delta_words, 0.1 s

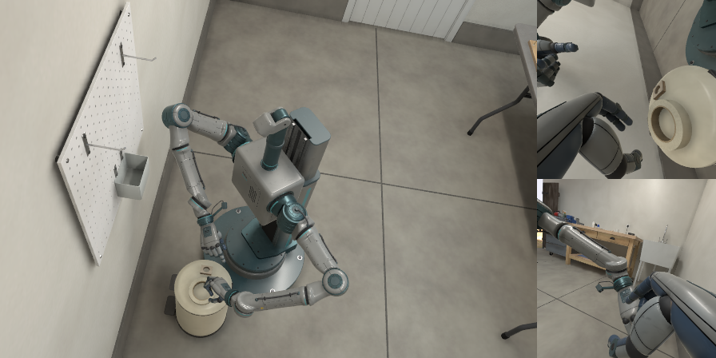R 74 1733 793, 50 81 -31, -1 -36 -93, 32, tips 15 12 122, 15 83 123, 7 36 87, -8 31 78, -18 32 70. L 32 1867 682, -58 82 -6, 30 15 -94, 40, tips 15 -21 121, 24 -75 123, 6 -75 122, -9 -31 78, -18 -32 70. Camera 2377, 12 83 55, 99 -14 0

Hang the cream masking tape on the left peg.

R down 7t500500500i500500500m500500500r500500500l501501500 L down 8 open 1t500500500m500500500r500500500l501500500
